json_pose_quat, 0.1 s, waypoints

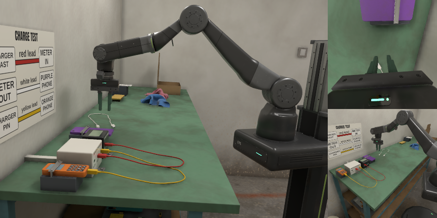R 691 -300 109, 0 0 -100, 96 -26 0, 25. Base. Camera 849 893 368, -32 -92 -21, -95 32 6
{"arm": {"position": [0.691, -0.300, 0.109], "rotation": [0.002, -0.795, -0.607, -0.002], "gripper": 0.025}, "base": [0.000, 0.000, 0.000]}

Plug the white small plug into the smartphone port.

{"arm": {"position": [0.702, -0.378, 0.074], "rotation": [0.001, -0.691, -0.723, -0.003]}}
